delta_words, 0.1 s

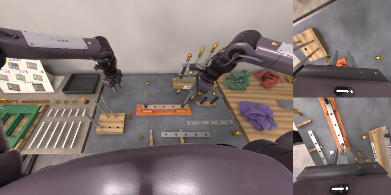R 253 445 329, -20 98 5, 25 0 97, 27. L -190 496 398, 0 100 0, 45 0 89, 27. Base. Camera 1519, 0 83 55, 100 0 0

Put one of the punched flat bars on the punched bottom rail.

R right 9 up 34 tipaway 0 L right 0 B500500500
